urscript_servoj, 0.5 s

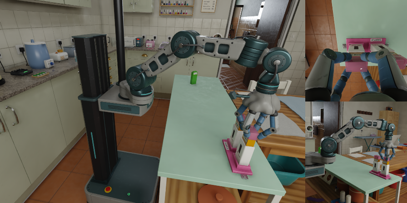R joints 54 -34 44 58 -1 79 -66, 626 -300 174, 0 0 -100, 69 73 0, 40, tips 0 -29 156, 29 0 156, 0 30 156, -30 0 157. Torso joints 579. Base. Camera 363 -879 534, -17 88 -44, 98 21 3
servoj([0.9348, -0.5891, 0.7619, 1.0051, -0.0135, 1.3709, -1.1475])
rq_move(192)
set_thumb([0.000, -0.029, 0.156])
set_index([0.029, 0.000, 0.156])
set_middle([0.000, 0.030, 0.156])
set_ring([-0.030, 0.000, 0.157])
set_torso([0.579])
set_base([0.000, 0.000, 0.0000])

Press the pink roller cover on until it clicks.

servoj([0.9390, -0.5945, 0.7680, 1.0185, -0.0130, 1.3519, -1.1467])
rq_move(176)
set_thumb([0.000, -0.035, 0.156])
set_index([0.035, 0.000, 0.157])
set_middle([0.000, 0.036, 0.157])
set_ring([-0.036, 0.000, 0.157])
set_base([0.000, 0.000, 0.0001])
